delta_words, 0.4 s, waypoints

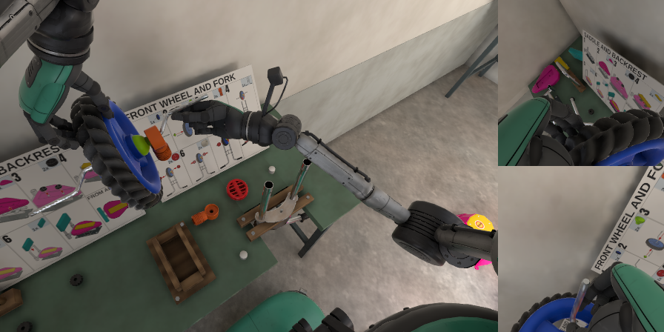R -122 409 381, -95 -16 -27, -31 48 82, 7, tips 15 30 124, 16 61 125, 6 43 74, -10 40 66, -21 40 59. L -238 339 294, 19 97 14, 88 -23 42, 44, tips 15 -17 125, 21 -76 126, 5 -76 125, -12 -76 122, -28 -71 109. Base. Camera 804, 5 84 54, 100 -5 0

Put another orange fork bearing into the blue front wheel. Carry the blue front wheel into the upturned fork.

R left 14 down 7 near 18 tipaway 0 open 2t500500500i500503501m500501500r501500500l500499500 L right 1 up 2 tipaway 0 close 15t503453481i499528492m500515496r500506499l500500500 B500500500
